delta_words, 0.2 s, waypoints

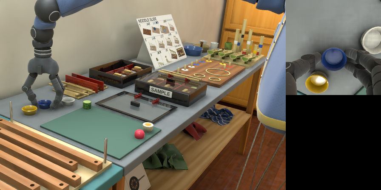R -336 496 1180, 0 100 0, 100 0 0, 49, tips 0 -37 177, 15 35 178, -15 35 178. Camera 520, 3 35 94, 100 -8 0

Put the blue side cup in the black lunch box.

R up 1 tipaway 0 close 11t500506500i500494500m500494500
